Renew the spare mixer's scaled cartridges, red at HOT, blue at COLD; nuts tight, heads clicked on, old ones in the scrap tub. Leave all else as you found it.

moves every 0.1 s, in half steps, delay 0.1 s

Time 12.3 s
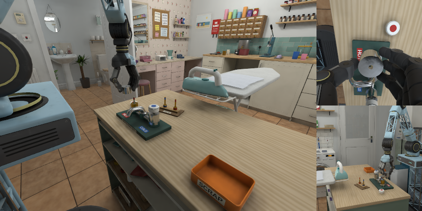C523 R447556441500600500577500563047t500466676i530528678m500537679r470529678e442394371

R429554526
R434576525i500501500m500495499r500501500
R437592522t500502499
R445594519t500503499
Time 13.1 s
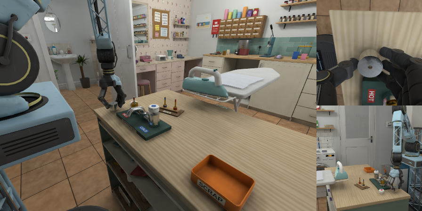C523 R427584448500600500577500563047t500465676i530529678m500536679r470529678e437409399

R500512500
Rt500504499m500494498
Rt500503499i500501500r500501500
Rt500502499
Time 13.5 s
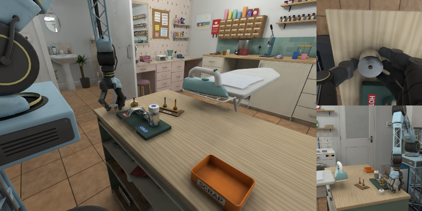C523 R427586448500600500577500563047t500466676i530528678m500536679r470528678e436412402

Rm500496499
R500502500t500501500m500499500
Rt500501500m500501500
R500502500t500499500
R501498498i500501500m500501500r500501500
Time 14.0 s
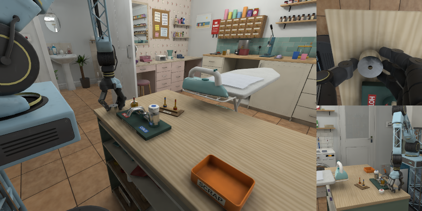C523 R427587448500600500577500563049t500465676i530529678m500537678r470529678e436412402

R501478498t500499500m500501500
R500452500500508500500t500497500i500503500m500504500r500503500
R503426499500538500500t500494500i500509500m500506500r500509500e497456443
R505416498500570500500t500491500i500512500m500508500r500512500
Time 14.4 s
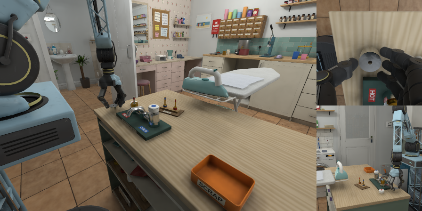C523 R428578448500600500584500554055t500462676i530532678m500541678r470532678e435406395

R512422496500592500500t500489500i500513500m500510500r500513500
R516432493499602502500t500489500i500512500m500510500r500512500
R523446492499606502500m500506500
R530454488500606500500m500502500
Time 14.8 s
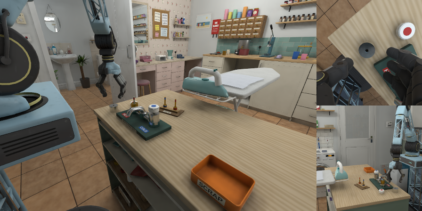C523 R430564447500600500600500495075t500452676i530546678m500550679r470546678e429399385

R536466486498604499500i500502500m500499500
R543476485498604499500m500498500
R550488483500604500500
R551496481500606500500e493496497
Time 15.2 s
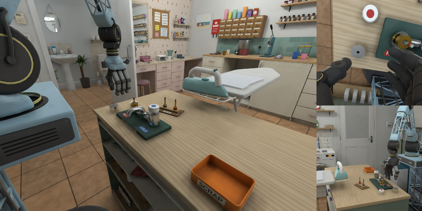C523 R440557444500600500560500420078t500449676i530548678m500550679r470548678e422394379

R553500480500608500500e493500501
R556500479498608499500e490502504
R559500476498608499500e491502507
R564500476498604499500e492504510
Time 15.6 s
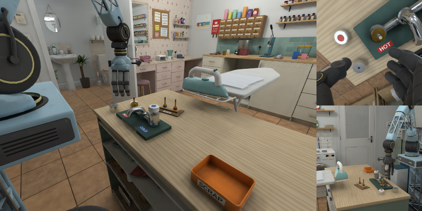C523 R450557440499600500494500400077t500449676i530549678m500550679r470548678e421394379

R561504477501586498500e482508519
R551506481501564498500e465512527
R530502488499538497500e469510524
R512500496e483506510
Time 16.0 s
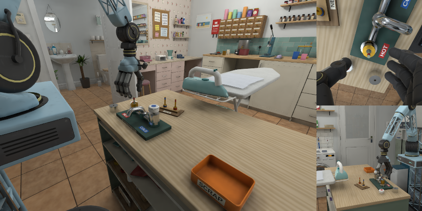C523 R461558435500600500440500420077t500449676i530549678m500550679r470548678e418395383

R503500499500502500500e494502504
Re497502501
R500500500
R500502500t500501500i500499500r500499500
